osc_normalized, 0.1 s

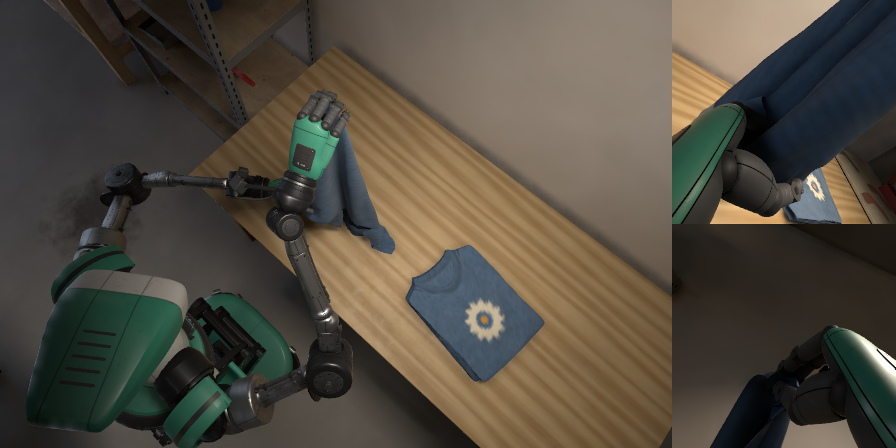R 632 -37 1471, 90 33 -27, 26 9 96, 0, tips 17 49 120, 21 62 127, 4 57 126, -12 49 122, -28 52 109. L 579 -40 1082, 0 -100 -9, -100 0 1, 26, tips 15 -26 124, 21 -67 126, 4 -68 126, -12 -68 122, -28 -70 110. Base. Camera 336 -334 2077, 23 21 -95, 67 -74 0

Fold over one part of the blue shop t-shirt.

[0.000, 0.000, 0.000, 0.000, 0.000, 0.000, 1.00, 0.000, 0.000, 0.000, 0.000, 0.000, 0.000, 0.000, 0.000, 0.000, 0.000, 0.000, 0.000, 0.000, 0.000, 0.000, 0.000, 0.000, 0.000, 0.000, 0.000, 0.000, 0.67, 0.000, -0.007, 0.000, 0.000, 0.007, 0.000, 0.000, 0.010, 0.000, 0.000, 0.007, 0.000, 0.000, 0.000, 0.000, 0.000, 0.000, 0.000]
